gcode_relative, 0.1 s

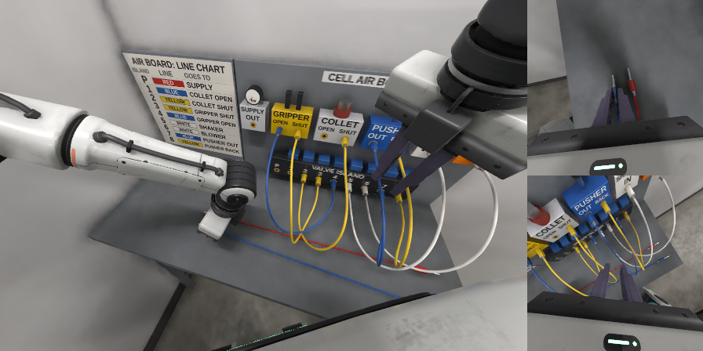R 288 -262 267, 19 -20 -96, -93 -35 -11, 24. L 409 66 16, 22 34 -91, 84 -54 0, 14. Base. Head -13 47. Camera 147 -18 484, 66 -16 -73, -23 -97 0

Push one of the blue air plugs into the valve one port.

T2 G91 G1 X0.0 Y0.0 Z0.0 A0.0 B0.0 C0.0 S0.2
